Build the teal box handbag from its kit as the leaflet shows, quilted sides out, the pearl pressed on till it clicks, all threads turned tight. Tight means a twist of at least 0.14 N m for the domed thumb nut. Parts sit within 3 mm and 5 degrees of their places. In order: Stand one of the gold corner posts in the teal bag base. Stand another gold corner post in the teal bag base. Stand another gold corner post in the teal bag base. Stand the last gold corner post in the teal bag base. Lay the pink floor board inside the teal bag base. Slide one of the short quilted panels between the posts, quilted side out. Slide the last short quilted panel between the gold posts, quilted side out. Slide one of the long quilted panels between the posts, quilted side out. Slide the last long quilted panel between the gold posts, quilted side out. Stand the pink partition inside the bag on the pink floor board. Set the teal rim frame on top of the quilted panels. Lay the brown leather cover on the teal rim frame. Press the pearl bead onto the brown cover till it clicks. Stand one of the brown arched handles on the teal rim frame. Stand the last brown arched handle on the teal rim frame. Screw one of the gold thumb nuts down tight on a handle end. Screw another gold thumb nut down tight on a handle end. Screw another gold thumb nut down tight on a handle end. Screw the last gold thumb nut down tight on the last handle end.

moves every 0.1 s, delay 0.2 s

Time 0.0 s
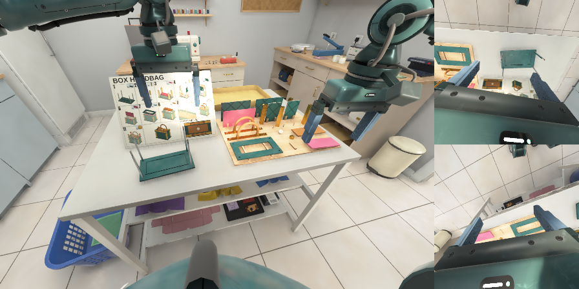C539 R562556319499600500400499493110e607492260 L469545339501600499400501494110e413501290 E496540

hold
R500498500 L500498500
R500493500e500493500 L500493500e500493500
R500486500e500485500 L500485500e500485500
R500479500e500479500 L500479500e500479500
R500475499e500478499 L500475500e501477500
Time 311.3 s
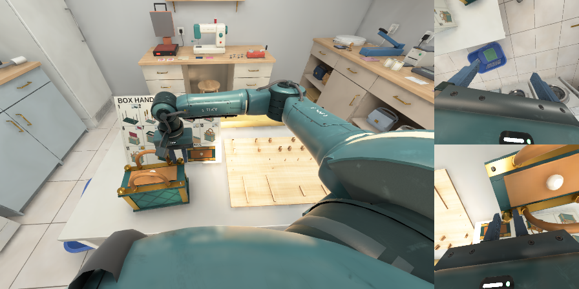C545 R471606337500600500403500476027e546550341 L367538284501600500460501408110e379505213 E471546

R500500500500462500473
R500500500500478500500
R500500500500492500500
hold
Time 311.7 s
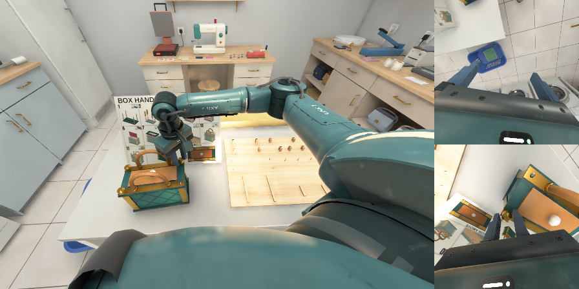C545 R471606337500600499444499417025e546548341 L367538284501600500460501408110e379505213 E471546

hold
R500500500500510500500
R500500500500523500500
R500500500500539500500
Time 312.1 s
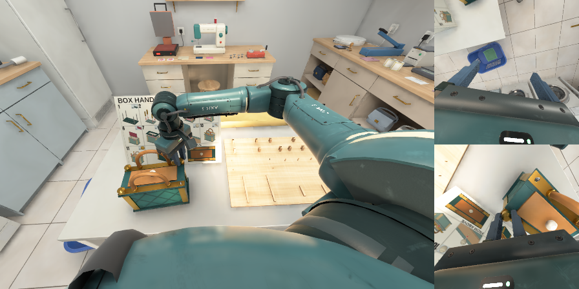C545 R471606337500600499450499414021e546548341 L367538284501600500460501408110e379505213 E471546

R500500500500552500500
R500500500501559499500
R500500500501561499500
R500500500500561500500
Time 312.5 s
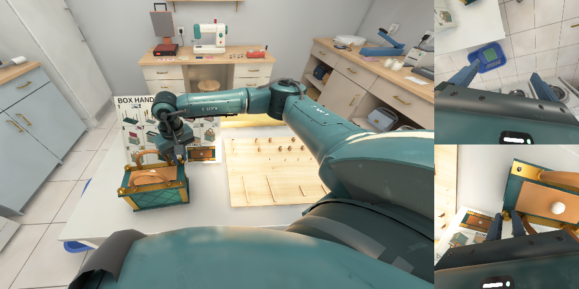C545 R471606337500600499413499450021e546550341 L367539284501600500460501408110e379505213 E471546

R500500500500561500500
R501500500500561500500
R501500500500561500500
R501500500500561499500
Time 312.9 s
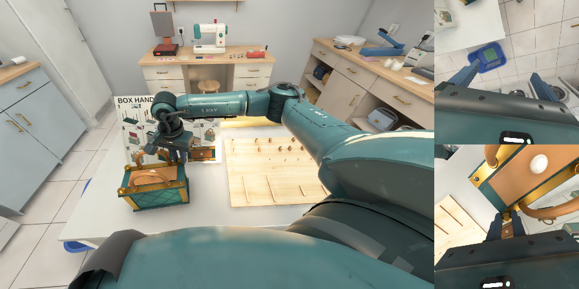C545 R471606337500600499407500536020e546552340 L367539284501600500460501408110e379505213 E471546

R501500500500561499500
R501500500500561499500
R501500500500561499500
R501500499500561499500
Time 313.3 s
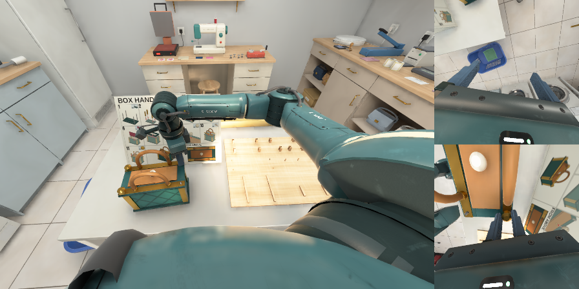C545 R471606337500600499469501595020e546555340 L367539284501600500460501408110e379505213 E471546

R501500499500561500500
R500500499500561500500
R500500500500561499500
R500500500500561499500
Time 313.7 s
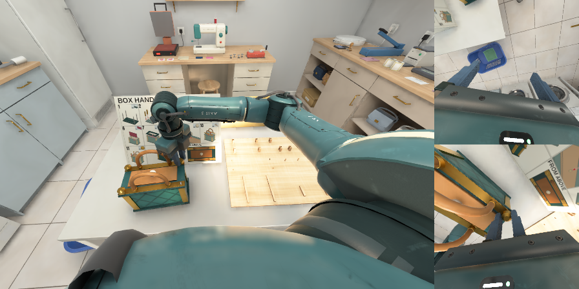C545 R471606337500600499555501584020e546558339 L367539284501600500460501408110e379505213 E471546

R500500499501561500500
R500500499501561500500
R499501499500561500500
R499501500500561500500
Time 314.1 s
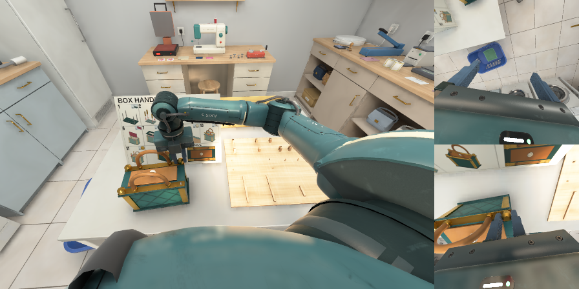C545 R471606338500600499599500510020e546561338 L367539284501600500460501408110e379505213 E471546

R499501500500560500500
R499500500500551500500
R499500500500539500500
R499500500500522500500
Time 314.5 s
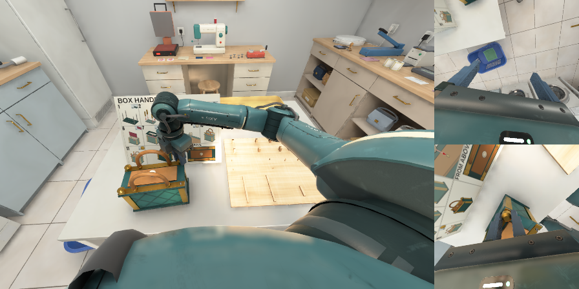C545 R471607338500600500571500430020e545565336 L367538284501600501460501408110e379505213 E471546

R499500500500508500500
hold
hold
R498500500499500500510
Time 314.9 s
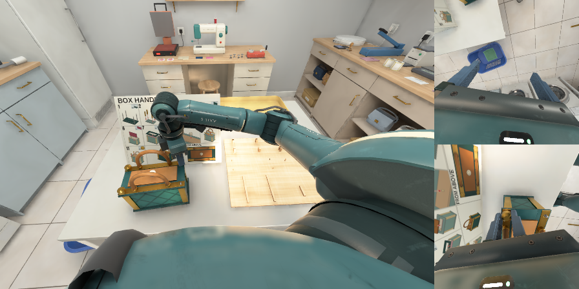C545 R471607337500600500541500409020e545567335 L367538284501600500460501408110e379505213 E471546

R498500500499500500507
hold
hold
R501500500500495501500
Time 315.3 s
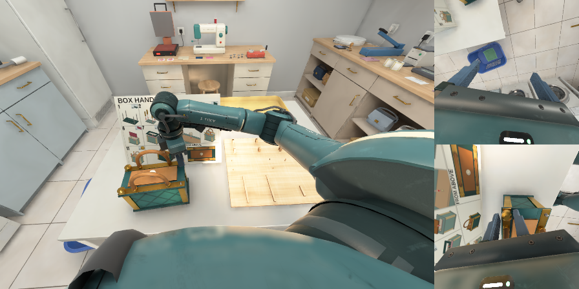C545 R471607337500600499540499408029e544567335 L367538284501600500460501408110e379505213 E471546

R501500500500484501500
R500501500500470500500
R500500500500454500500
R500500500500444500500
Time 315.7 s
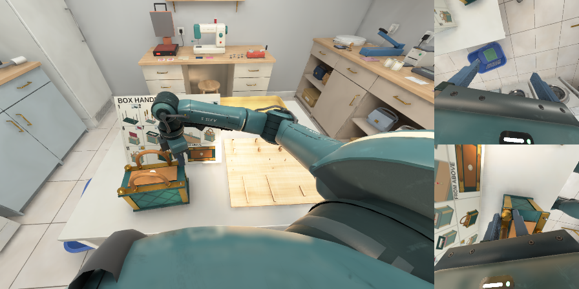C545 R471607337499600499554500416027e545566336 L367538284501600500460501408110e379505213 E471546

R500500500500440500500
R500500500500439500500
R500500500500439500500
R501499500500439500500
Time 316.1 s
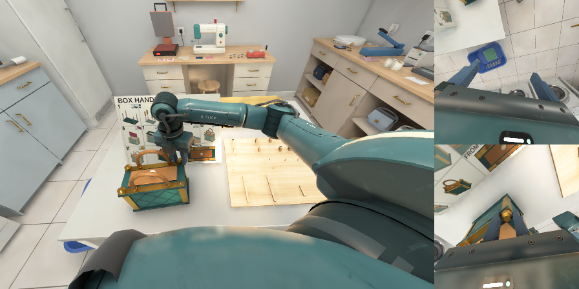C545 R471607337500600499598500481027e545563337 L367538284501600500460501408110e379505213 E471546

R500499500499439501500
R500500500499439501500
R500500500500439500500
R500500500500439500500
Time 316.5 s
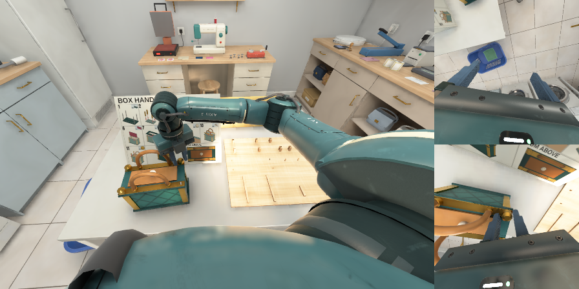C545 R471606337500600499576501565027e546559338 L367538284501600500460501408110e379505213 E471546

R500500500500439500500
R501500501500439500500
R500499501500439501500
R500500500499439500500
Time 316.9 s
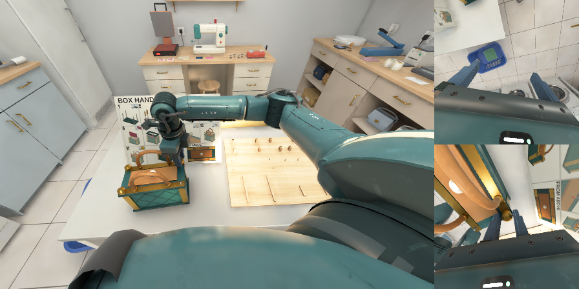C545 R471607337501600499498501600027e546555339 L367539284501600500460501408110e379505213 E471546

R500500500499440500500
R500500500500439500500
R500500500500439500500
R500500500500439500500
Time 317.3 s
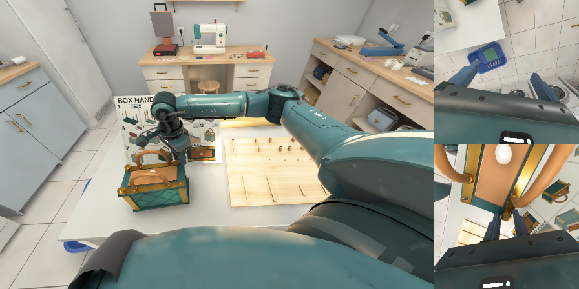C545 R471606338500600499421501561027e546553340 L367539284501600500460501408110e379505213 E471546

R500499500499439500500
R500500500499439500500
R500500500500439500500
R500500500500444500500
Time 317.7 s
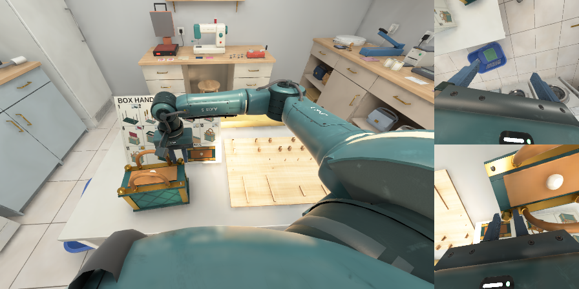C545 R471606337500600500401500488027e546550341 L367538284501600500460501408110e379505213 E471546

R500500500500455500500
R500500500500470500473
R500500500500485500500
hold
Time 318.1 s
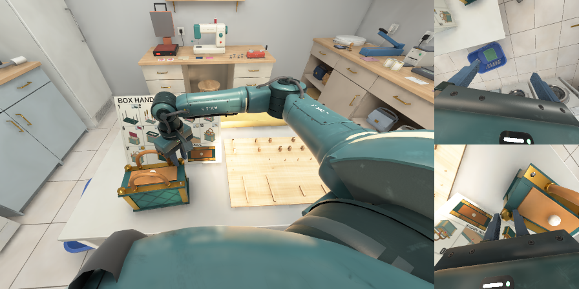C545 R471606337500600500443500418027e546548341 L367538284501600500460501408110e379505213 E471546

hold
R500500500500505500500
R500500500500516500500
R500500500500531500500
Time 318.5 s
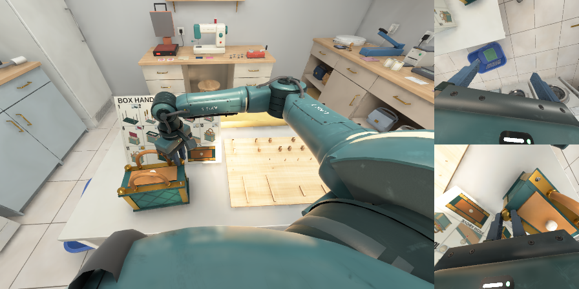C545 R471606337500600500450500414019e546548341 L367538284501600500460501408110e379505213 E471546

R500500500500546500500
R500500500500556500500
R500500500500560500500
R500500500500561500500
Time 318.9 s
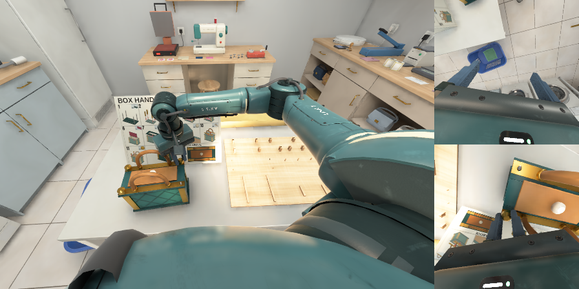C545 R471606337500600500413500450019e546549341 L367538284501600500460501408110e379505213 E471546

R500500500500561500500
R500500500500561500500
R500500500500561500500
R500500500500561500500
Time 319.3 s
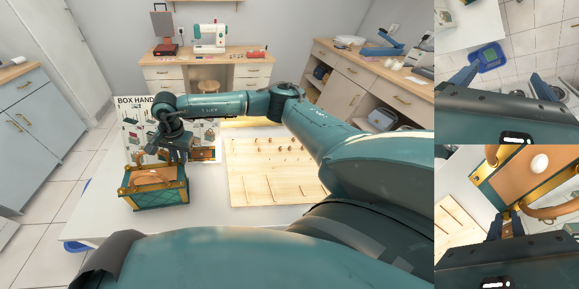C545 R471606337500600499407500536019e546551340 L367538284501600500460501408110e379505213 E471546

R499500500500561499500
R499500500500561499500
R499500500500561500500
R500500500500561500500
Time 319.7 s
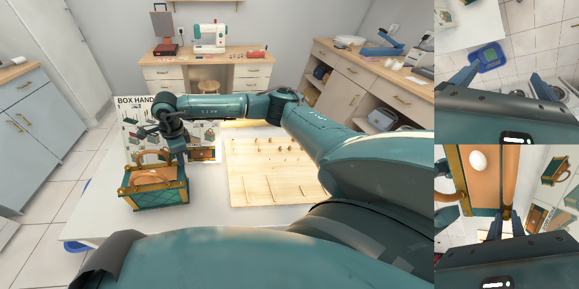C545 R471606338500600499469501595019e546554340 L367538284501600500460501408110e379505213 E471546

R500500500501561500500
R500500500501561500500
R499500500500561499500
R499500500500561499500
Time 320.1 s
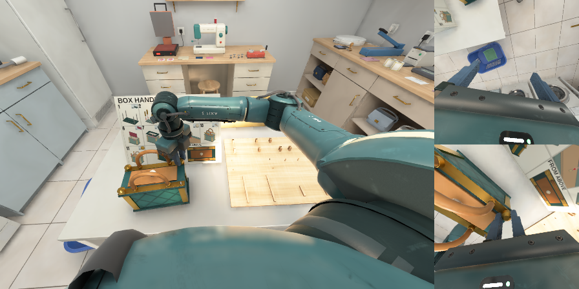C545 R471607337500600499554501584019e546557339 L367538284501600500460501408110e379505213 E471546

R500500500500561500500
R500500499501561500500
R500500499501561499500
R500500499500561499500
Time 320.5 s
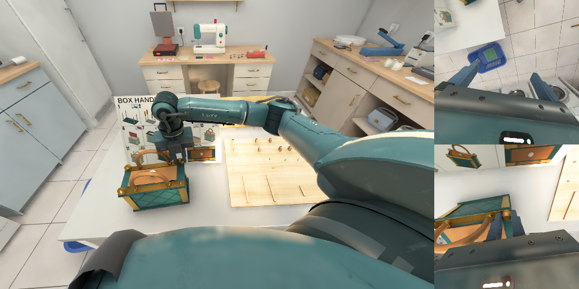C545 R471607337499600499599501511019e546560338 L367539284501600500460501408110e379505213 E471546

R500500500500561500500
R500500500500557500500
R500500500500545500500
R500500500500530500500
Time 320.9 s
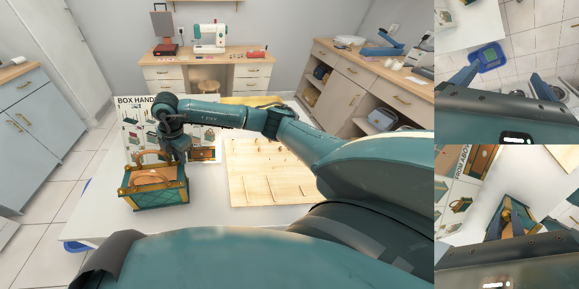C545 R471607337500600499571500430019e545564336 L367539284501600500460501408110e379505213 E471546

R500500500500515500500
hold
hold
R500500499500500500510
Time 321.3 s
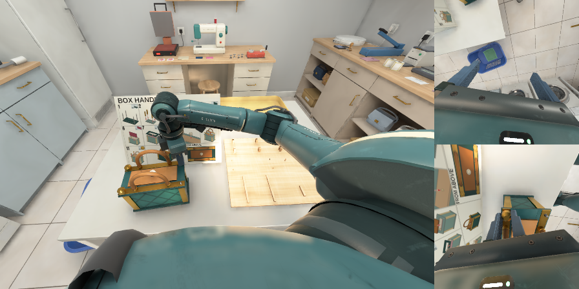C545 R471607338499600500540500409019e545567335 L367538284501600500460501408110e379505213 E471546

R500500499500500500508
R500500500
hold
R500500500500499500500
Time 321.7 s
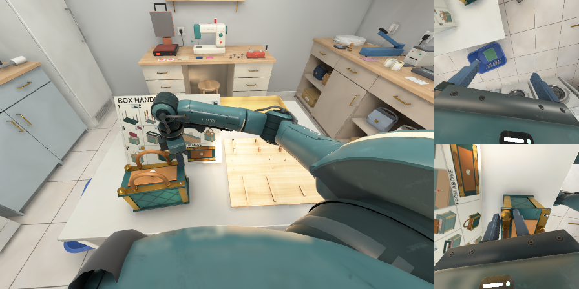C545 R471607337499600500540500408027e545567335 L367538284501600500460501408110e379505213 E471546

R500500500500490500500
R500500500500477500500
R500500500500461500500
R500500500500448500500
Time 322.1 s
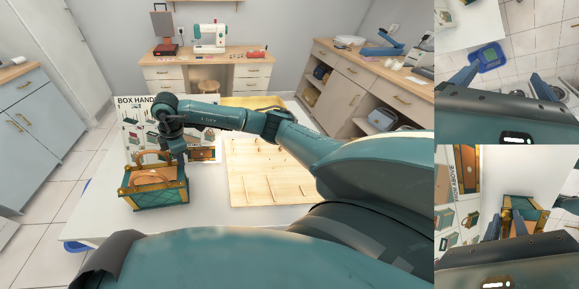C545 R471607337499600499549500413027e545566336 L367538284501600500460501408110e379505213 E471546

R500500500500442500500
R500500500500440500500
R500500500499439500500
R500500500499439500500
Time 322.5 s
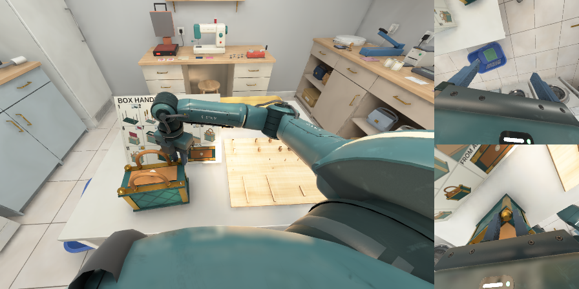C545 R471607337500600499595500470027e545563337 L367538284501600500460501408110e379505213 E471546

R500499500500439500500
R500499500500439501500
R500500500500439501500
R501500500500439500500
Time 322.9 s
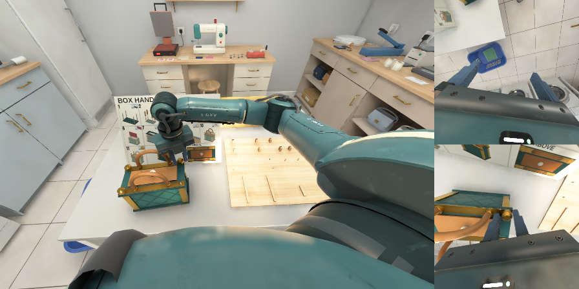C545 R471606337500600499583500556027e545559338 L367538284501600500460501408110e379505213 E471546

R501500501500439500500
R500500501499439500500
R500500500499439500500
R500499500500439500500
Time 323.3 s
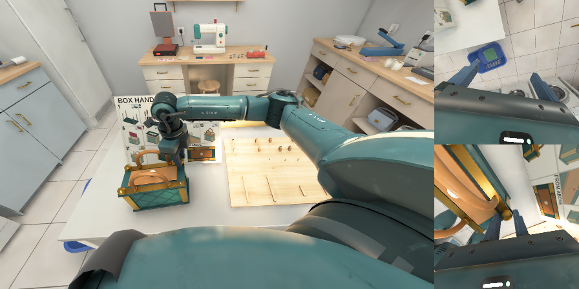C545 R471607337500600499509501600027e546556339 L367538284501600500460501408110e379505213 E471546

R500500500500439500500
R500500500500439501500
R500500500499439500500
R500500500500440500500
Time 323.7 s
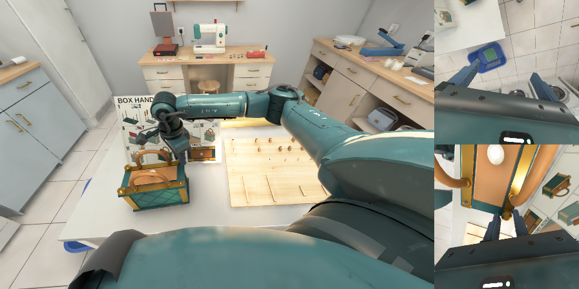C545 R471606337501600500428501569027e546553340 L367538284501600500460501408110e379505213 E471546

R499499500500439500500
R500500500499439500500
R500500500499439500500
R500500500500440500500
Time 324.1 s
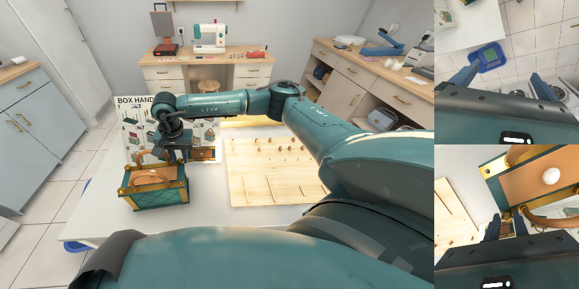C545 R471606337500600500401500488027e546550341 L367538284501600500460501408110e379505213 E471546

R500500500500449500500
R500500500500462500473
R500500500500478500500
R500500500500491500500
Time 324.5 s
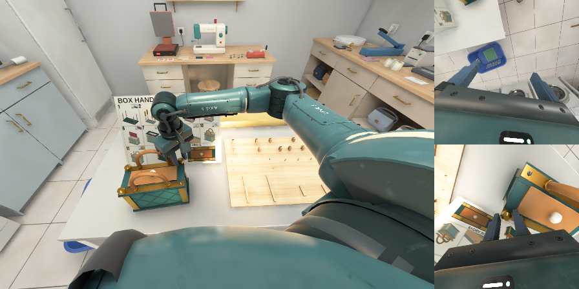C545 R471606337500600500439500421027e546548341 L367538284501600500460501408110e379505213 E471546

hold
R500500500500501500500
R500500500500511500500
R500500500500523500500
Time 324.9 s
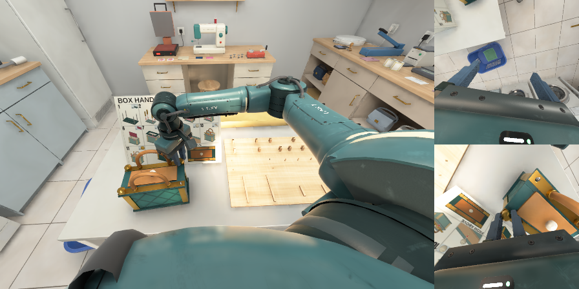C545 R471606337500600500450500413020e546548341 L367538284501600500460501408110e379505213 E471546

R500500500500539500500
R500500500500552500500
R500500500500559500500
R500500500500561500500
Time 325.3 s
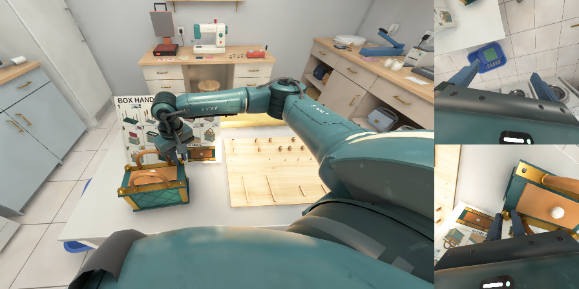C545 R471606337500600500419500441020e546549341 L367538284501600500460501408110e379505213 E471546

R500500500500561500500
R500500500500561500500
R500500500500561500500
R500500500500561499500
